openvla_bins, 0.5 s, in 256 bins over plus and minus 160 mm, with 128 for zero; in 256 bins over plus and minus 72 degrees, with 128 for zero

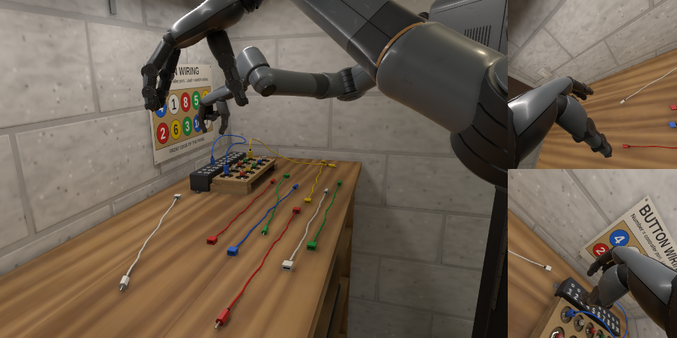R -119 -120 1051, -6 88 46, -94 -20 27, 20, tips 17 21 124, 26 70 125, 6 44 75, -13 40 67. L -77 -100 507, 2 96 27, 100 -3 3, 96, tips 17 13 122, 29 -106 123, 6 -107 125, -18 -107 121. Base. Camera 1226, -2 -96 -27

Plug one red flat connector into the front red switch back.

144 191 47 79 138 134 24 128 134 127 127 121 127 128 128 127 128 128 127 128 128 128 128 128 128 255 128 128 128 128 128 128 128 128 128 128 128 128 128 128 128
